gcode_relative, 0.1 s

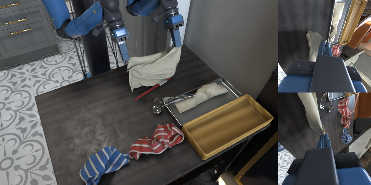R 448 -16 194, 54 -1 -84, 84 -9 54, 1. L 471 234 194, 55 0 -84, 84 -8 54, 3. Base. Camera 1106 -290 790, -58 30 -76, 46 89 -1

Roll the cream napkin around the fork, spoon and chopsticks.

T1 G91 G1 X-7.3 Y-0.2 Z-9.8 A0.0 B2.1 C-0.1 S3.2
T2 G91 G1 X-7.1 Y-0.2 Z-10.0 A0.0 B2.3 C0.2 S4.8
